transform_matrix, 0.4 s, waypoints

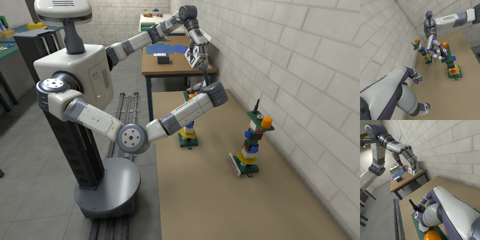R 547 10 283, -74 45 -49, 51 86 2, 0, tips 18 39 124, 16 59 124, 7 45 63, -10 43 56, -22 42 51. L 562 194 367, -1 -1 -100, -69 72 0, 60, tips 15 -9 125, 24 -84 125, 7 -84 125, -10 -40 66, -22 -39 60. Base. Camera 576 -763 669, -8 81 -59, 99 11 3
right matrix: -0.431 0.512 -0.743 0.547 0.238 0.859 0.454 0.010 0.871 0.019 -0.492 0.283; gripper: 0.000; thumb: 0.018 0.039 0.124; index: 0.016 0.059 0.124; middle: 0.007 0.045 0.063; ring: -0.010 0.043 0.056; little: -0.022 0.042 0.051
left matrix: -0.725 -0.689 -0.006 0.562 -0.689 0.725 -0.007 0.194 0.009 -0.001 -1.000 0.367; gripper: 0.060; thumb: 0.015 -0.009 0.125; index: 0.024 -0.084 0.125; middle: 0.007 -0.084 0.125; ring: -0.010 -0.040 0.066; little: -0.022 -0.039 0.060
base: 0.000 0.000 0.000

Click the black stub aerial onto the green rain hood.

right matrix: -0.431 0.506 -0.748 0.550 0.264 0.863 0.432 0.010 0.863 -0.011 -0.505 0.257; thumb: 0.019 0.063 0.113; index: 0.020 0.037 0.114; ring: -0.011 0.042 0.056; little: -0.021 0.041 0.051
left matrix: -0.725 -0.689 -0.007 0.563 -0.689 0.725 -0.007 0.194 0.010 0.000 -1.000 0.366; thumb: 0.015 -0.010 0.125; ring: -0.010 -0.040 0.065; little: -0.021 -0.039 0.060
